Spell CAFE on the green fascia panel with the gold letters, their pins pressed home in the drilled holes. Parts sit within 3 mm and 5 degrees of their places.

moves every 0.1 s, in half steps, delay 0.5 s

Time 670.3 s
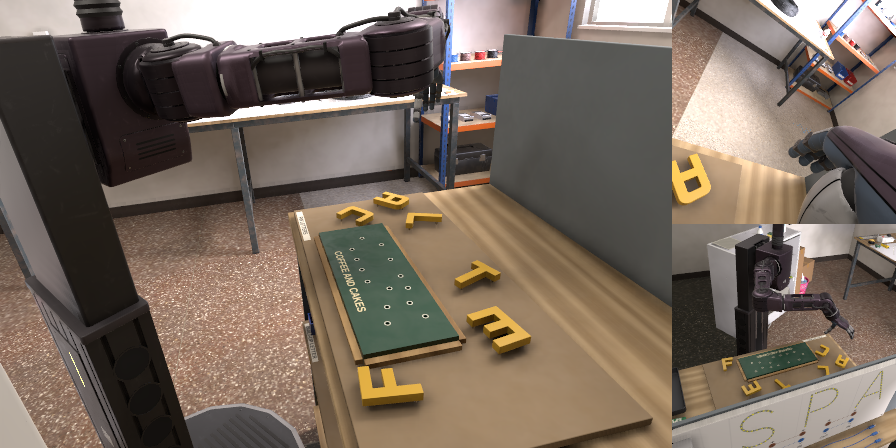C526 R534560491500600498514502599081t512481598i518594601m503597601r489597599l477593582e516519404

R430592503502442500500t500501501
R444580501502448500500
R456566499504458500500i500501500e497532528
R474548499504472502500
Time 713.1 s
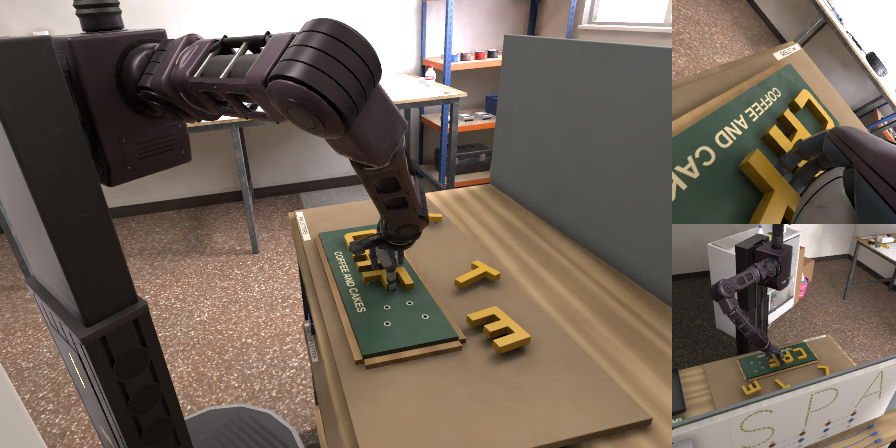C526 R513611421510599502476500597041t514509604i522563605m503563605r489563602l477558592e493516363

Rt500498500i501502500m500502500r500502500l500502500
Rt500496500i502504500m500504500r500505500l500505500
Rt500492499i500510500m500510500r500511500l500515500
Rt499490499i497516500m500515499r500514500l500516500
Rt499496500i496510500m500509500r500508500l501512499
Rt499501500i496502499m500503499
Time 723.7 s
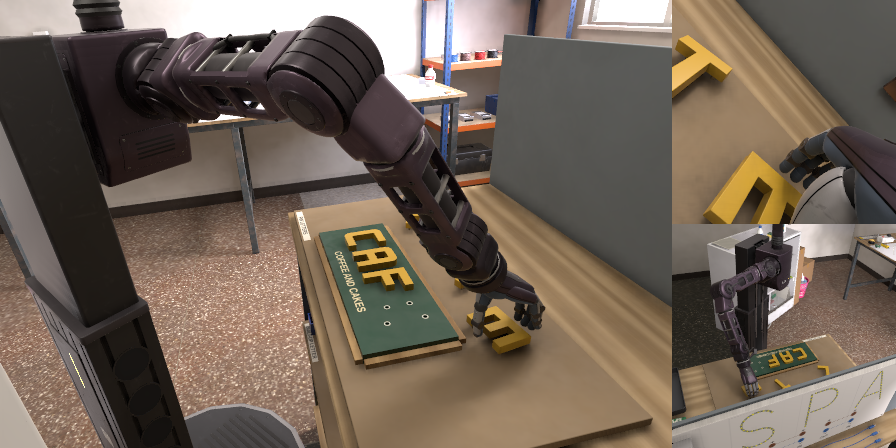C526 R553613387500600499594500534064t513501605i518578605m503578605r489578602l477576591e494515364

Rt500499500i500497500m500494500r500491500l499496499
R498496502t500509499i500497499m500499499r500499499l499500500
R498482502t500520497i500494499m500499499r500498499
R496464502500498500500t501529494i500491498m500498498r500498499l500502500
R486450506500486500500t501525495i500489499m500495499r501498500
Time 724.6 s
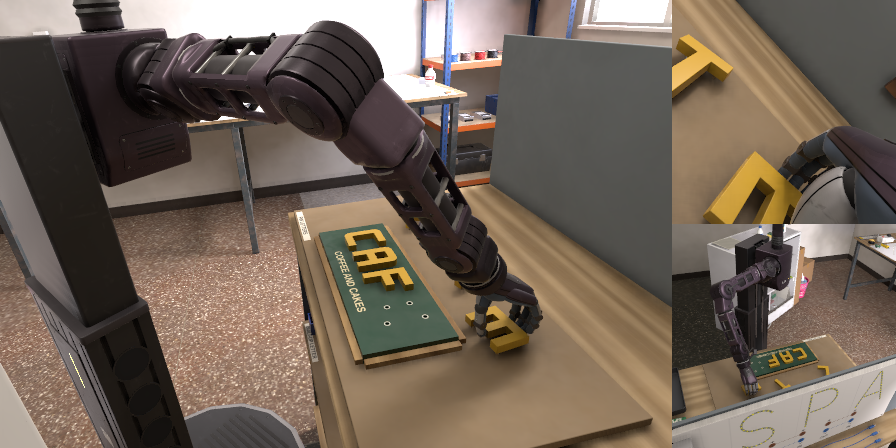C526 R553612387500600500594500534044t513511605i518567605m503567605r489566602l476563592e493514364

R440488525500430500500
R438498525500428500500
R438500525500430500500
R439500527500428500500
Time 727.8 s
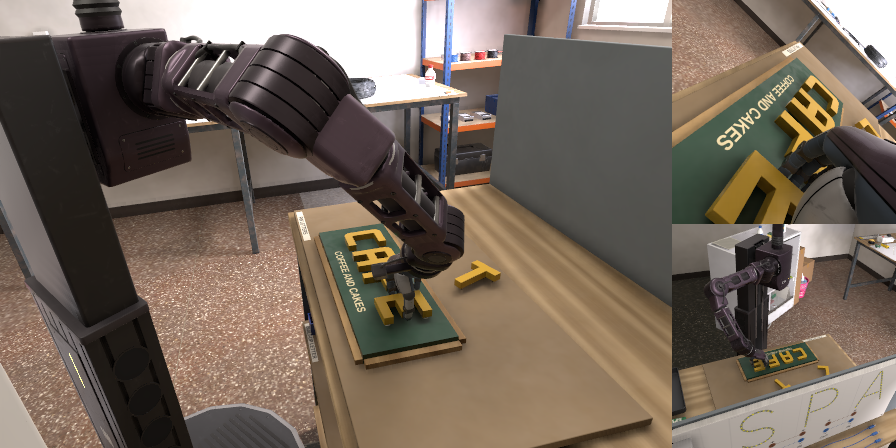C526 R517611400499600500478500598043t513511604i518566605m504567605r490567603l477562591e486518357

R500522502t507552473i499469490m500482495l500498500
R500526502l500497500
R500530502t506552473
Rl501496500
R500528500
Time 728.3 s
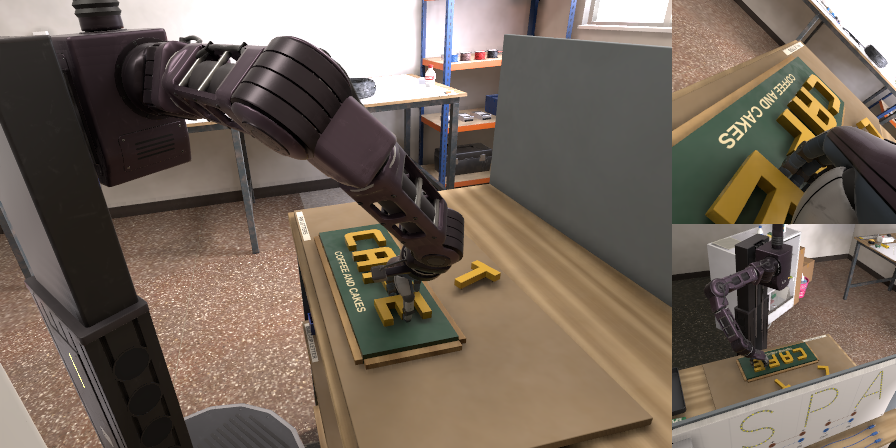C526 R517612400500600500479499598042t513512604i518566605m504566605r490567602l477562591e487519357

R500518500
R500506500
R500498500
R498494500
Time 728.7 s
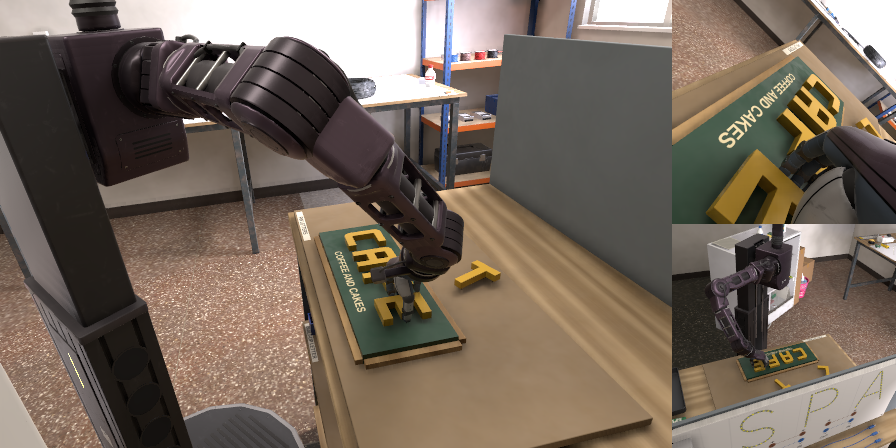C526 R517612400500600501479499598041t513512604i518565605m503566605r489566602l476561592e487519358

R498494502
R498494502
Rr501492498l499501500
hold
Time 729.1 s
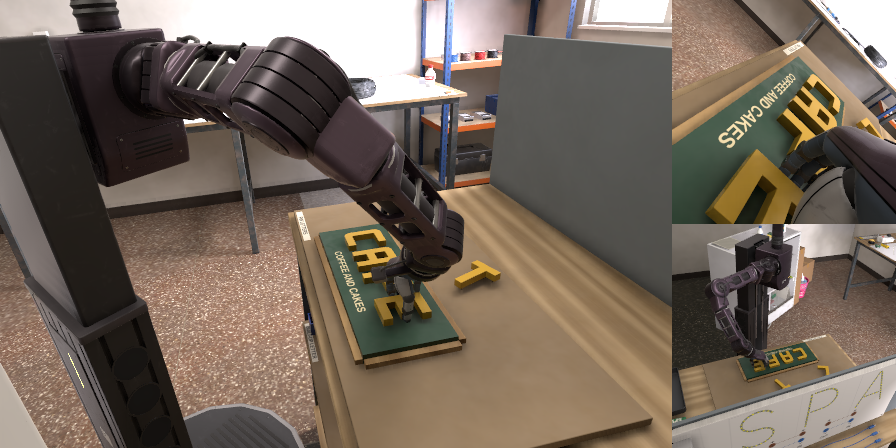C526 R517612400500600500478500598041t514512604i519566605m503566605r489566602l477561592e487519357

hold
R498506502
R498512502
R498516502
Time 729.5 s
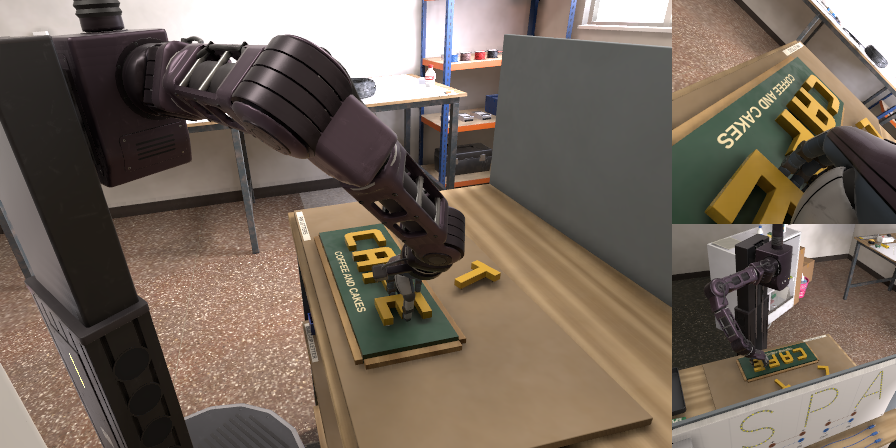C526 R517611400500600500478500598041t514512604i519566605m503566605r489566602l478558592e486518357

R498520502
R498526502
R500530500
R500532500
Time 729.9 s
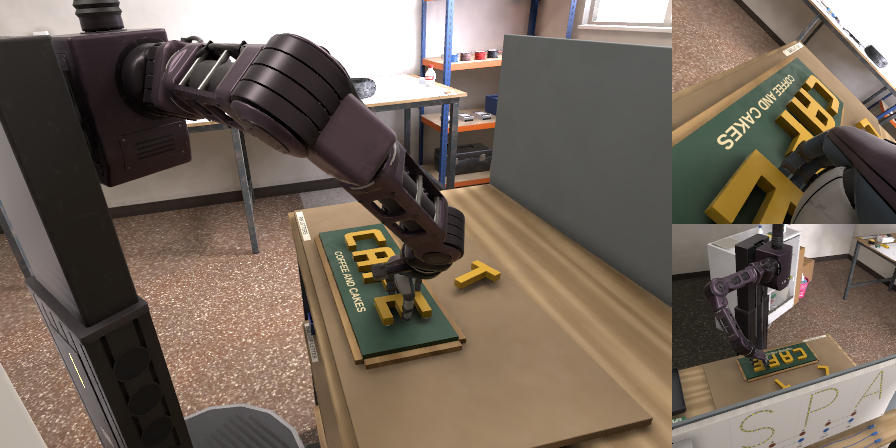C526 R517611400500600500478500598041t514512604i519566605m503566605r490566602l477559592e486518357

hold
hold
R500518500
R500506500
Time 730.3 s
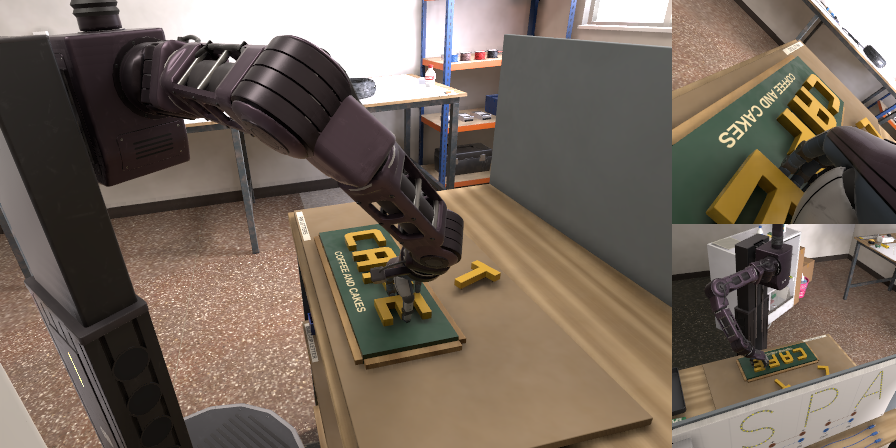C526 R517612400500600501479499598041t513512604i519565605m503566605r490566602l476559591e487519358

R500498500
R498494502
R498494502e496502496
hold
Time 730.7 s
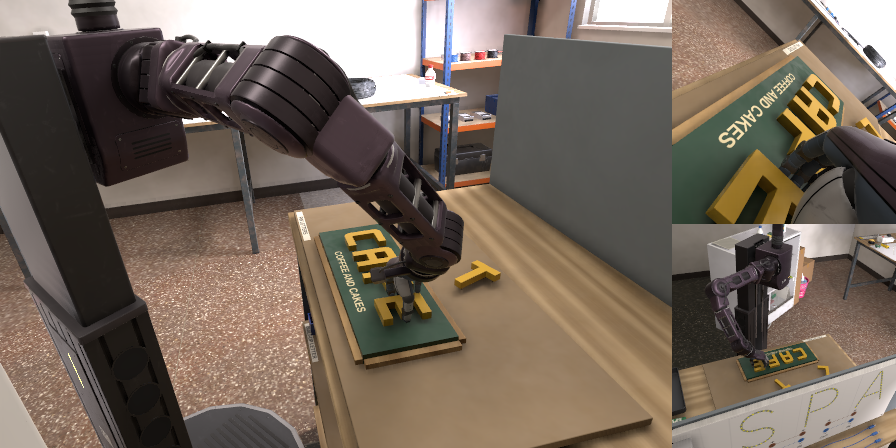C526 R517612400500600501479499598041t513512604i519565605m503565605r490566602l476559591e487519358

hold
hold
hold
Rt502530492i499483497m500491498r500496500
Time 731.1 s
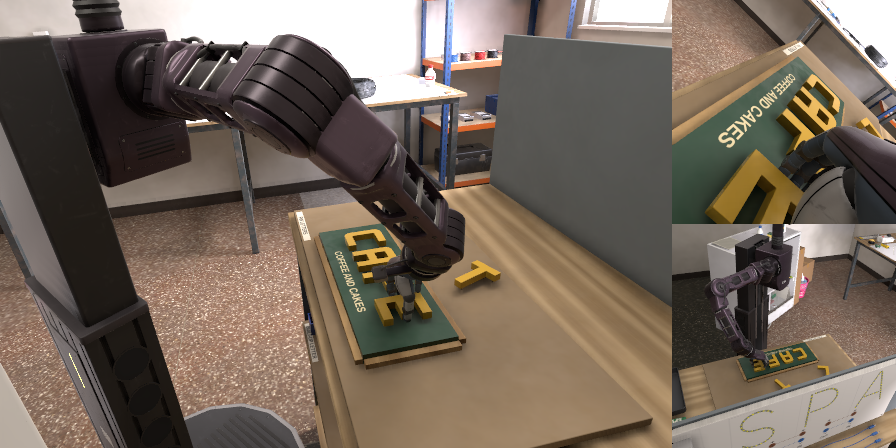C526 R517611400499600500478500598041t514512604i519566605m503566605r490566602l477559592e486518357

R498500502t499500500i500499500m500499500r500499500
Rt500498500i500502500m500502500r500502500l500502500
Rt500496499i500504500m500504500r500504500l500505500
Rt500489499i500510500m500510500r500511500l500514500
Rt500488499i500513499m500512499r500512500l500516500
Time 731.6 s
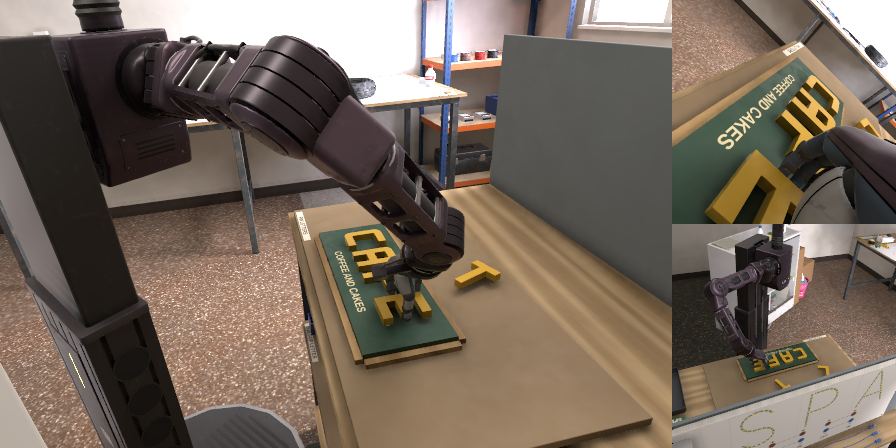C526 R517611400500600500478500598042t514512604i519566605m503566605r490566602l477559592e486518357

R500498504t499495500i499507499m500506499r500506500
R500496506t499501501i499499500m500499500r500499500
Rt499504501
hold
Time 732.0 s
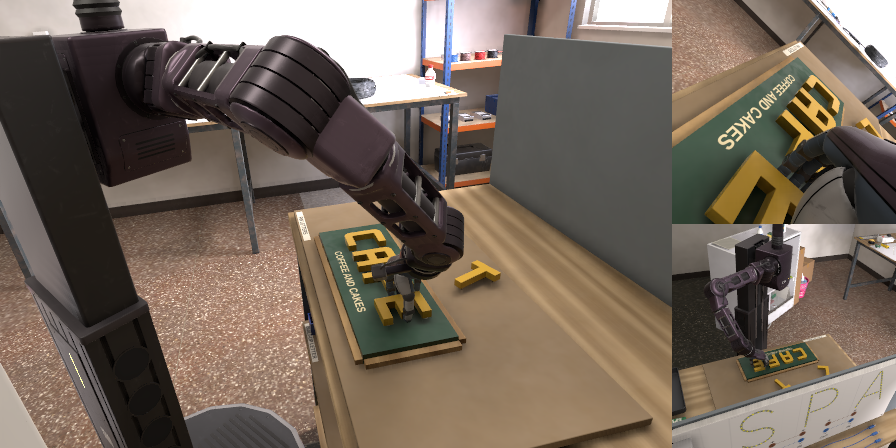C526 R517611400500600500478500598052t513507604i519571606m503571606r490571602l477565592e486518357

R498498502t500502500
hold
hold
Rt500505500i500496500m500495500r500496500l500493501
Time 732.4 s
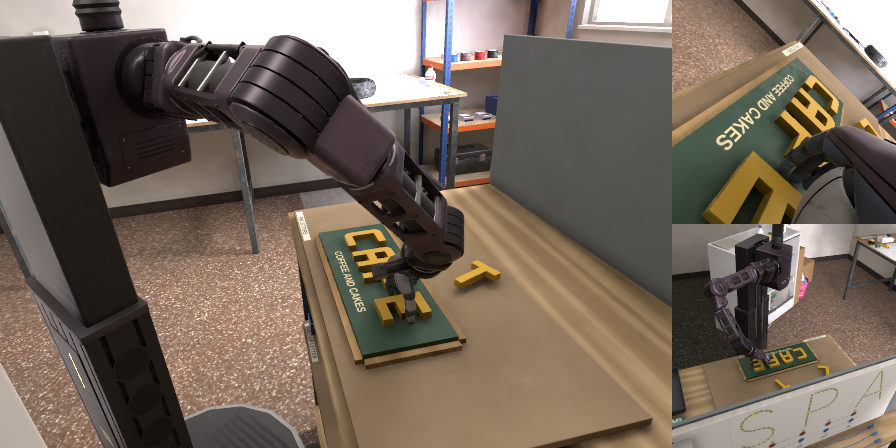C526 R517610400500600500479500598062t512501604i518576605m503575605r490576602l477577591e486518357

hold
Rt500505500i500496500m500495500r500496500
Rt500505500i500496500m500495500r500495500l500496500
Ri500496500m500495500r500495500l500497500
Rt500499500i500495500m500495500r500495500l500497500
Rt500499500i500495500m500499500r500495500l500497500
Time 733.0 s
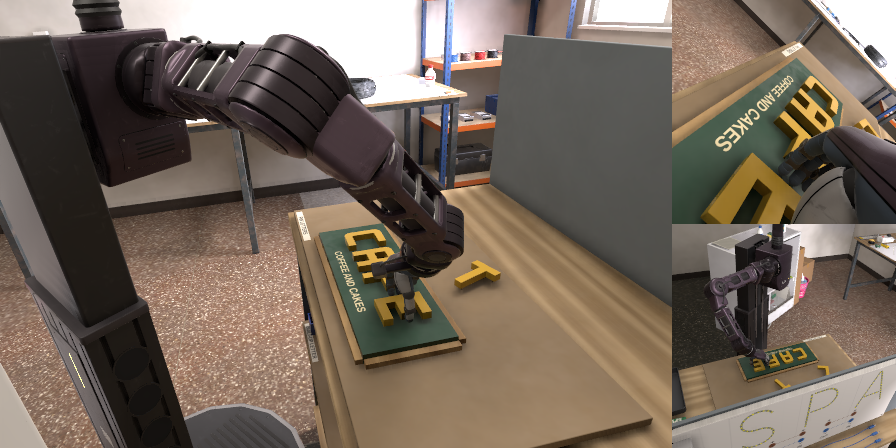C526 R517610400500600500478500598053t512506604i518572606m503571606r490572602l477571592e486518357

Ri500495500r500495500l500497500
Rt500501500i500499500m500499500r500494500l500496500
Rt502523497i500490498m500493498r500497499
Rt504543487i499480495m500488497r500495499
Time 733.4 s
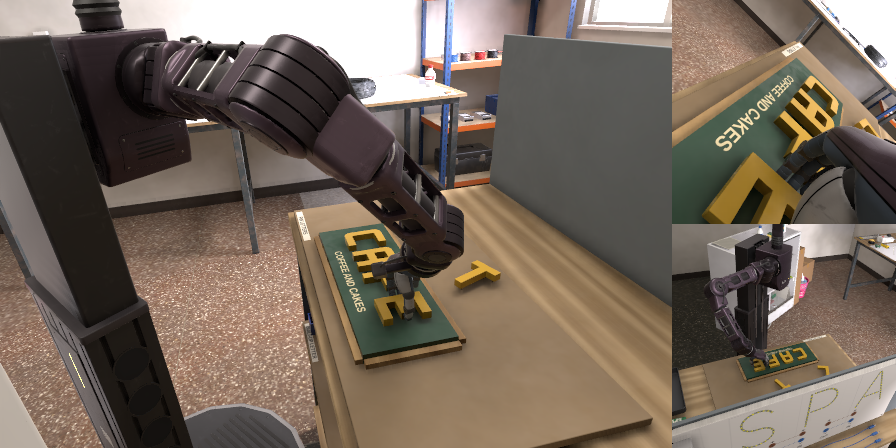C526 R517610400500600500478500598046t512509604i518568606m503567606r490567602l477567592e486518357

Rt506554476i499472491m501484495r500492498
hold
Rt506552474i500469489m501481494l500497500
hold
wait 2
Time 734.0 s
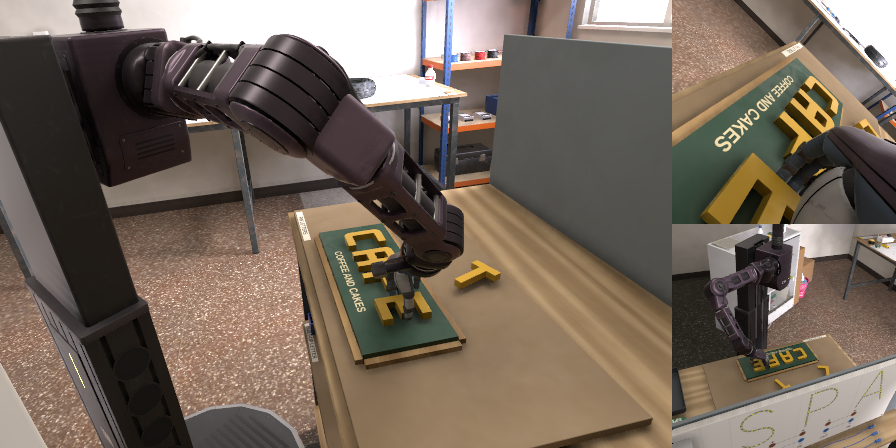C526 R517610400500600500478500598042t513510604i517565605m503565605r490565602l477563592e486518357

hold
R500502502
R500508502
R500514502
R500520502
R500524502
R500528502
R500528500498500500500
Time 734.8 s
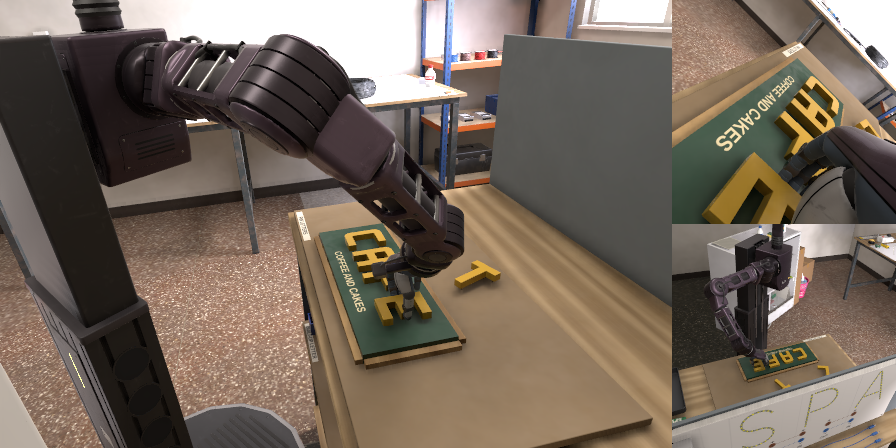C526 R517610400500600500478500598041t513511604i516565605m504565605r489565602l477560592e486518357

hold
R500518500
R500506500
R500498500
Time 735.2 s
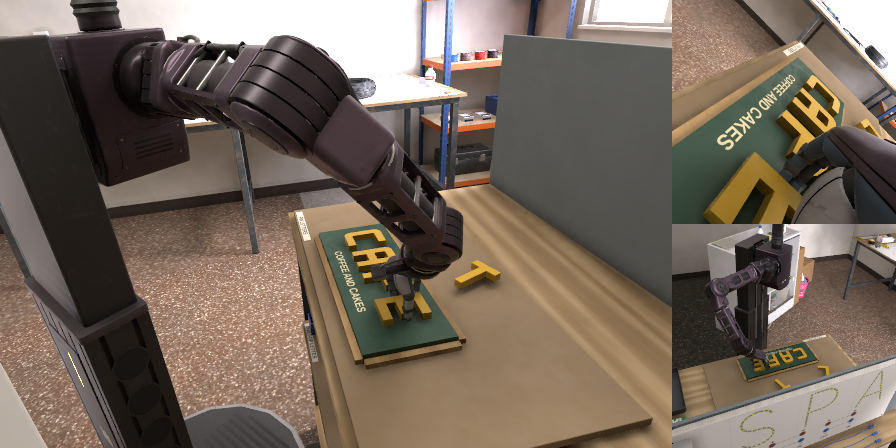C526 R517611400500600500478500598041t512510604i516564605m503564605r489564602l477560592e487519358

R500490500
R500488500
hold
hold
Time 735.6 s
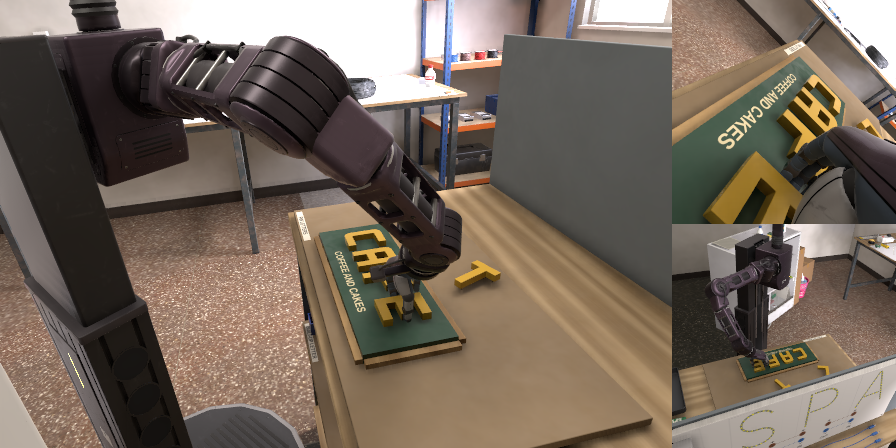C526 R517611400501600500478500598041t512510604i515563605m503563604r489563602l477560592e487519357

hold
hold
R498498500t504543485i501477494m500486496r501494499
Rt501516498i501492499m500495499r500498500
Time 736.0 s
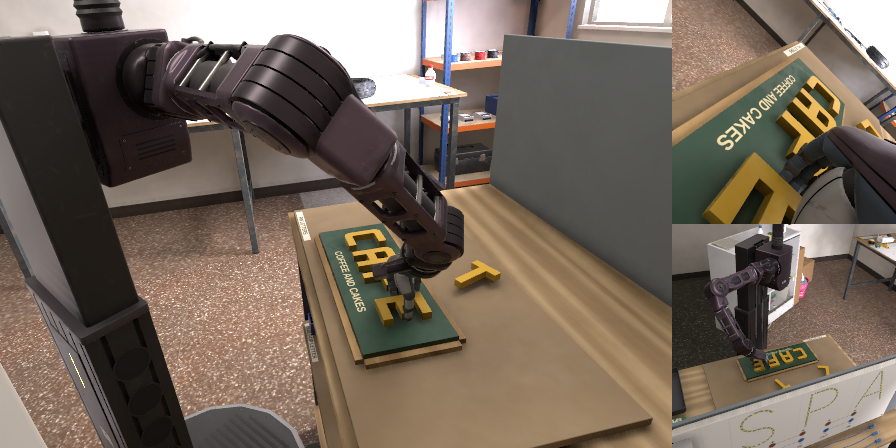C526 R517611400500600500478500597041t513510604i515564605m503564605r489564602l477560592e486518357

Rt500499500i500501500m500501500r500501500l500501500
R500496502t500497500i499503500m500503500r500503500l500504500
R498480502t500496499i499505500m500505500r500505500l500506500
R496464502t500488499i500514500m500514500r500514499l500515499
R488452506t500492500i502511500m500510500r500509500l500513499
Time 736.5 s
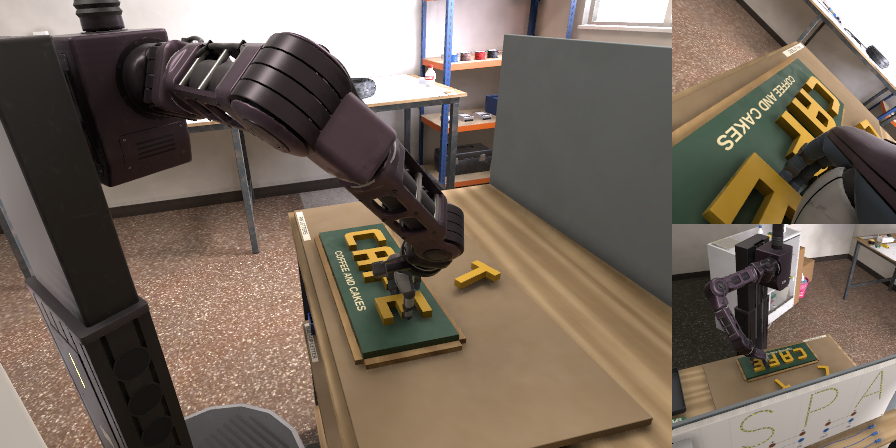C526 R517610400500600500478500597042t513510604i516564605m503564605r489564602l477560592e486518357

R480448510t500497500i502504500m500504500r500505500e468478481
R468450519502500500500t500503501i502497500r500499500e468476483
R458454523t500504501i501497500e468472485
R453454527e470466489
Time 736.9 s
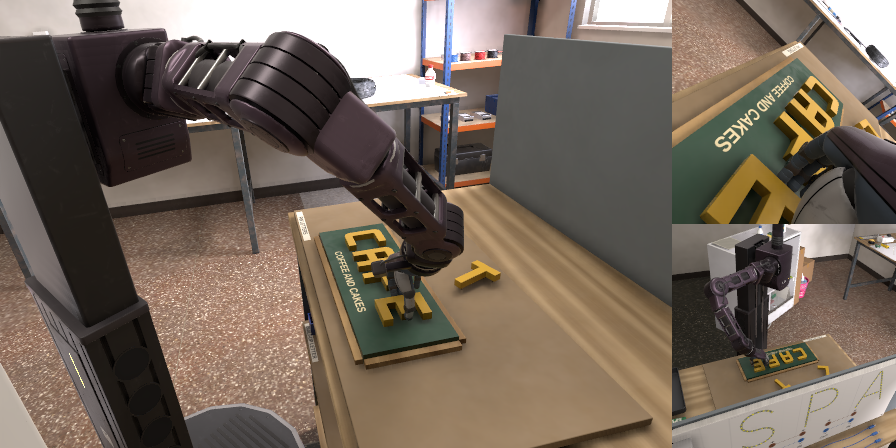C526 R517609400500600500478500598048t513507604i515568605m503567605r489567602l477563592e485517357

R453452527t500502500e468466489
R458460525e474472493
R468472519e480480494
R482484512
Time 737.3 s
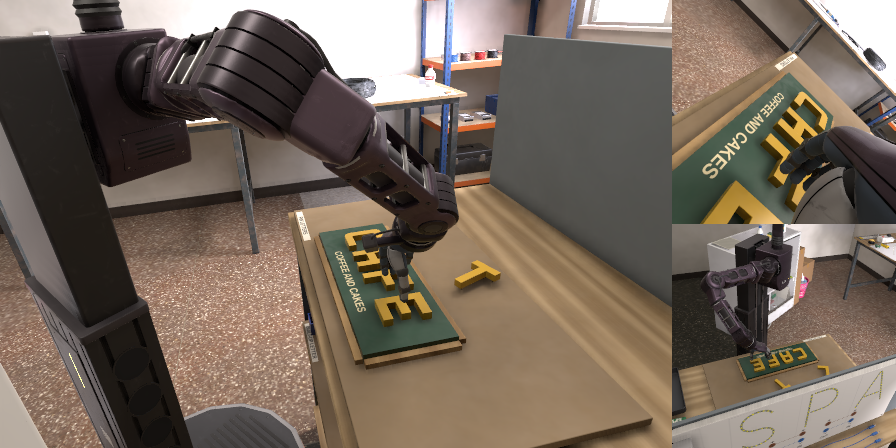C526 R513598402500600500478500598062t512501604i517575605m503576605r489576602l477576591e478510353

hold
hold
hold
hold
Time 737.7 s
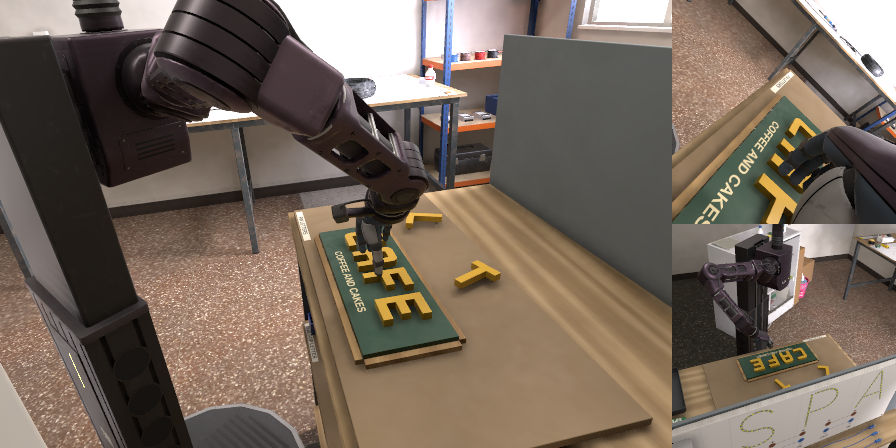C526 R504590407501600500478500598059t513504605i518575605m503575605r489575602l477576591e473504351

hold
R500502502
hold
hold
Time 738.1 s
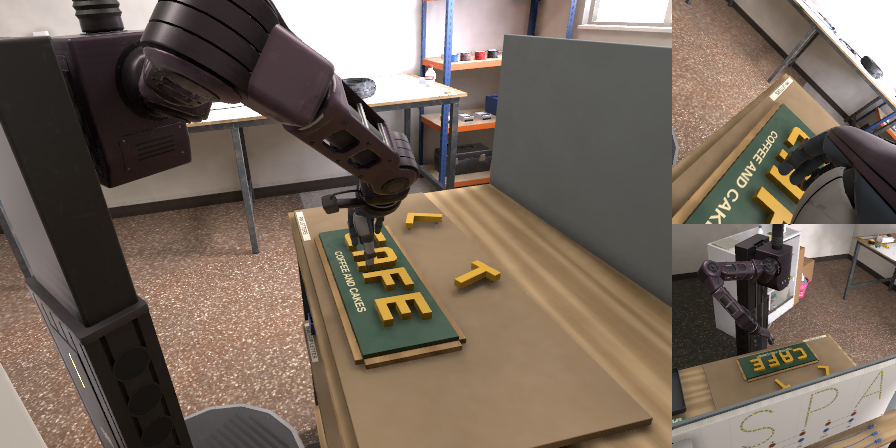C526 R503589408500600501478499598058t513504605i518575605m503575605r489575602l477576591e472504351

hold
hold
hold
hold
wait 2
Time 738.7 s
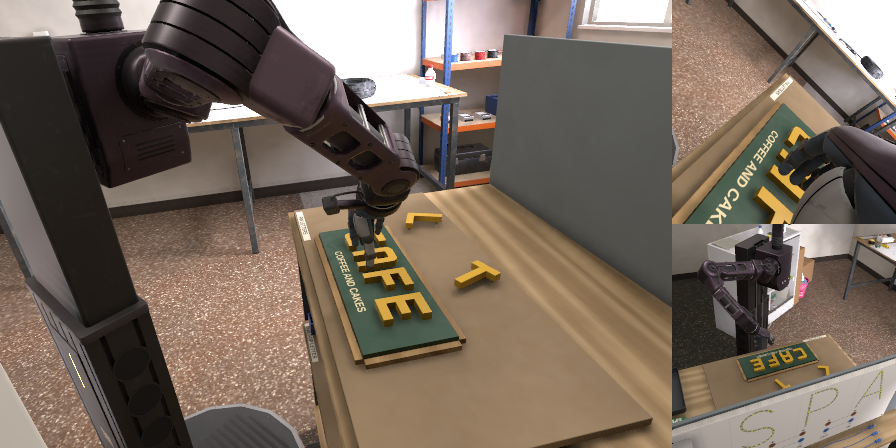C526 R503589407500600501478499598058t513504605i518575605m503575605r489575602l477576591e472504351

hold
hold
hold
hold
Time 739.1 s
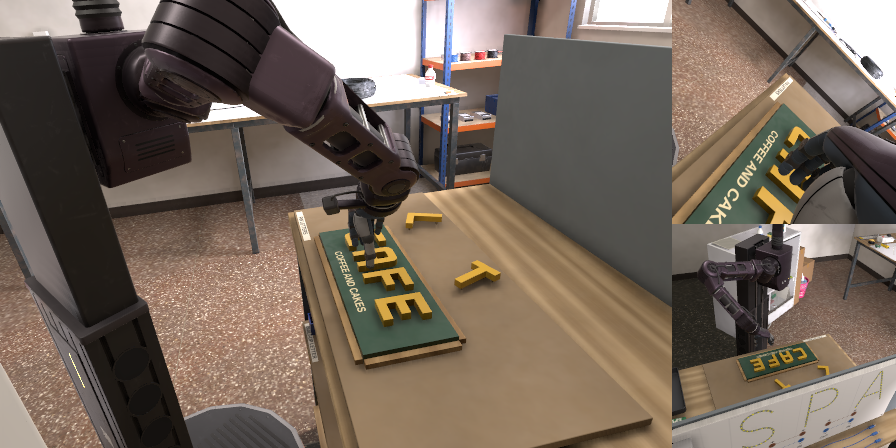C526 R503589407500600501478499598058t513504605i518575605m503575605r489575602l477576591e472504351

hold
hold
hold
hold
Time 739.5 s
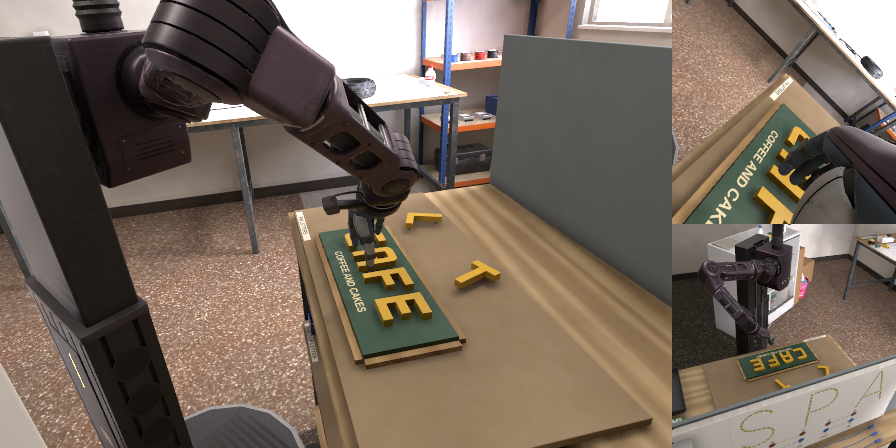C526 R503589407500600501478499598058t513504605i518575605m503575605r489575602l477576591e472504351

done
